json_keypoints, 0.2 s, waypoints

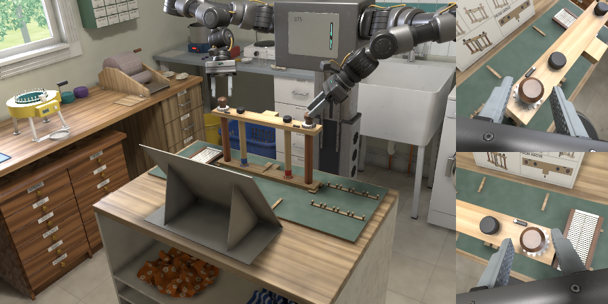R 505 -180 303, 48 29 -83, 51 -86 0, 48. L 503 183 301, 36 -61 -71, -86 -51 0, 48. Base. Camera 1664 754 826, -69 -56 -46, -59 80 -8
{"right": {"points": [447.5, -214.8, 402.7, 487.7, -150.5, 303.5, 522.6, -209.2, 303.2]}, "left": {"points": [460.0, 255.8, 385.6, 473.9, 165.2, 300.9, 532.7, 200.2, 300.8]}, "base": [0.0, 0.0, 0.000]}

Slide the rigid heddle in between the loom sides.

{"right": {"points": [478.7, -242.5, 408.1, 515.2, -192.0, 302.3, 537.9, -239.0, 300.5]}, "left": {"points": [467.0, 234.6, 411.8, 454.0, 143.5, 320.4, 544.6, 182.1, 322.1]}, "base": [0.0, 0.0, 0.001]}
